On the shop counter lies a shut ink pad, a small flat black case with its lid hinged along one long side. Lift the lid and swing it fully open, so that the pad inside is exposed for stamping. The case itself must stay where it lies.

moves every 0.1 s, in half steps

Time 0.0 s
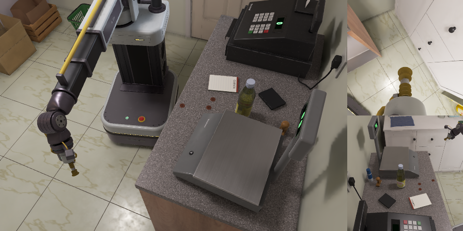C554 R409710342521581446436470429040e402670393

hold
R507500505498498501500
R520502514499496503500
R539504530498492510500
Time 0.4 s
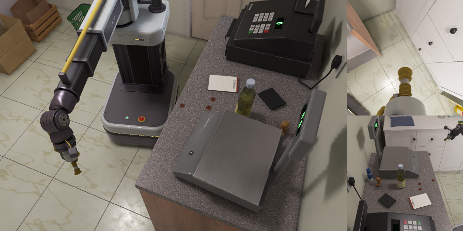C554 R412710344521582446438469428040e404670394

R559506542495488516500
R574506555494484523500
R585504563492480529500
R589504568493478530500
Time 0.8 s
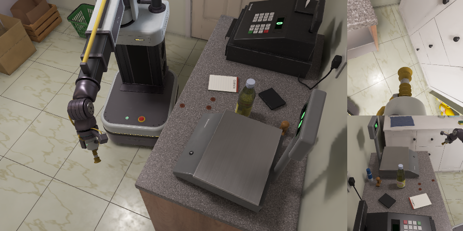C554 R428711356514582444454455423040e419671406

R590504570494476532500
R589504568494472529500
R591502567495470527500
R591502567498466523500
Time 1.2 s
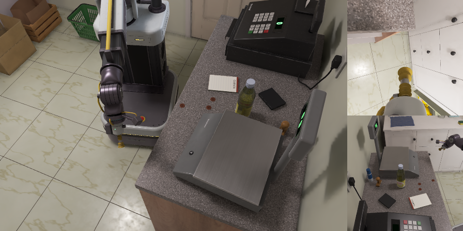C554 R446712370508582443481445419040e438672421

R591500567500464518500
R592500569501462515500
R591500567499460516500
R592500564499458516500
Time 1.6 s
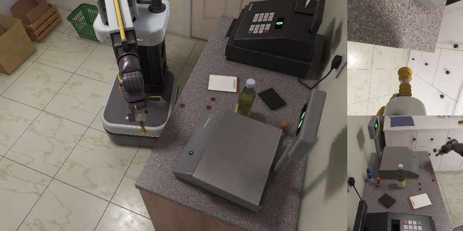C554 R466712384513583445511444418040e451672434

R593498563496456515500
R593498563496456515500
R593498561496456515500
R594498561496454515500
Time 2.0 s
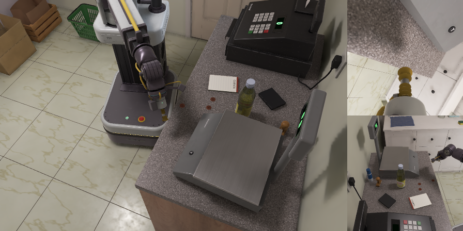C554 R485712398520583448543445429040e464671445

R596498560495454516500
R597500557494454514500
R596500555494454514500
R597500553493454512500
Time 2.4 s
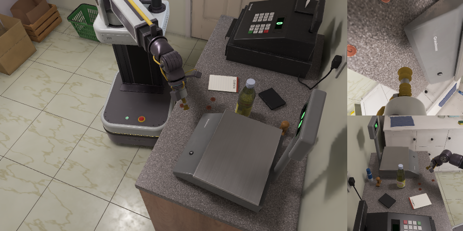C554 R506712410528583452570448450040e478671454

R599500552491454513500
R600502549491454513500
R603504547490454512500
R603506543489456510500
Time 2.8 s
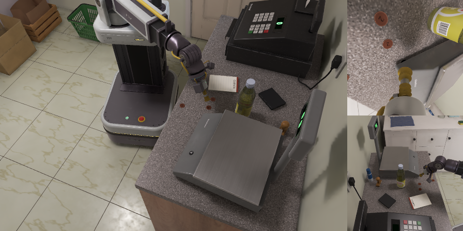C554 R527712420535583457586453480040e492671460

R605506542489456510500
R604506536489460510500
R604508531489462510500
R607512528488462508500
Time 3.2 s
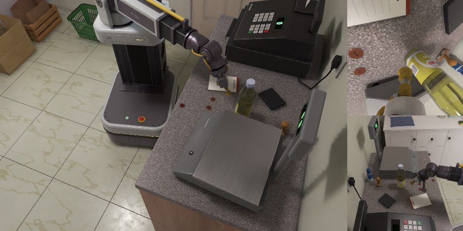C554 R550714428541582461591460510040e509673464

R608514525488464508500
R610516520494466510500
R611516512503466516500
R610520506519468526500
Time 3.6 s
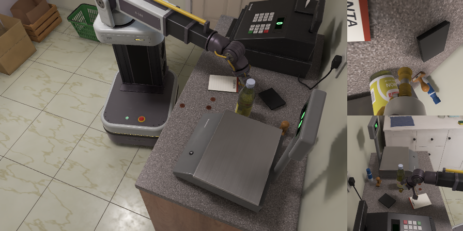C554 R573717432541586470589469534040e529675463

R610522502534468537500
R601524497535472541500
R591522495530478534500
R571518494520484523500
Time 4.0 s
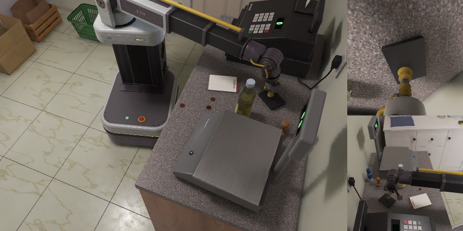C554 R593722431520598497588483545040e560674449

R547514492510490511500
R525508497504494503500
R511504499
hold
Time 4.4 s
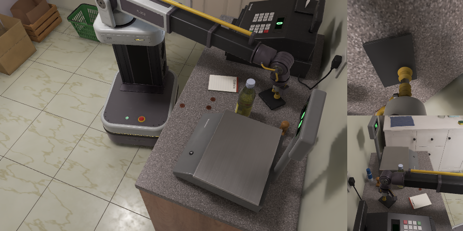C554 R598724431518598501587484548040e569675445

hold
R498498501499500503500
R502500508501500511500
R507504514500500518460
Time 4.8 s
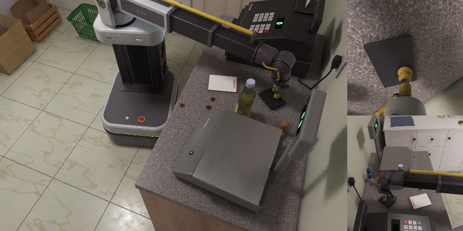C554 R599724432513599501587488548040e571675445

R508510516500500522500
R504514513500500522500
R504514507498500514500
R501512502
